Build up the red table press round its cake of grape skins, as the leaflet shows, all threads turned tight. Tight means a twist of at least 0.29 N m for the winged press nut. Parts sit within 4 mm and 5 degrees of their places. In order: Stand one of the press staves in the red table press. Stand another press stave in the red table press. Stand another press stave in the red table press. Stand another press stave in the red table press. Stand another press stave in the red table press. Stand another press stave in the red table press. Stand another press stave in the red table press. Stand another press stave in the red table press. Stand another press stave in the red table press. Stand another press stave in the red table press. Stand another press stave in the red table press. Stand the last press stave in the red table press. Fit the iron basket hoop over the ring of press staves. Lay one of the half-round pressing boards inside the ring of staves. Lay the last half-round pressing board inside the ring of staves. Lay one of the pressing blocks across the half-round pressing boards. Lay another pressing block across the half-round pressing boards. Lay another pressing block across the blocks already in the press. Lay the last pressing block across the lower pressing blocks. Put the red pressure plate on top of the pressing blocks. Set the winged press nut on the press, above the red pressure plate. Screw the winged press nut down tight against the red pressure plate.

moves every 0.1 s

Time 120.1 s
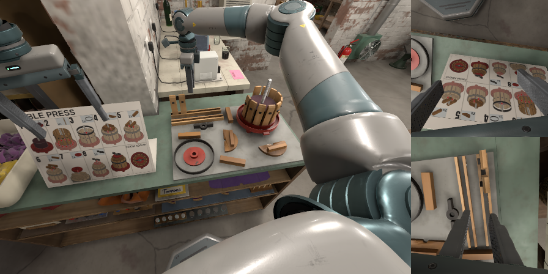C550 R481605415500600499505501600033e550530366 L416571320500600500410500457128e357516262

R461510505501478501500
R475510503501486500500
R488506501501493500500
hold
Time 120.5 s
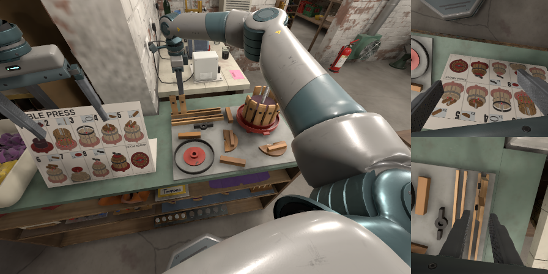C550 R470609417501600500484500599033e539533366 L416571320500600500410500457128e357516261

R500500499
hold
hold
hold
hold
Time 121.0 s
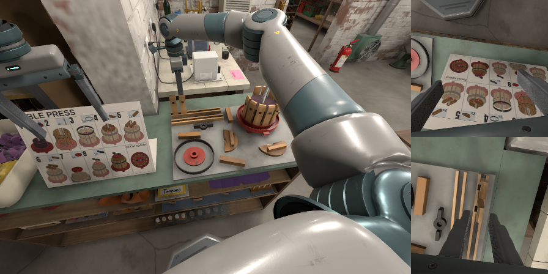C550 R470609417500600500484500599033e538533366 L416571320500600500410500457128e357516262

R502499500
hold
R502499500
hold
hold
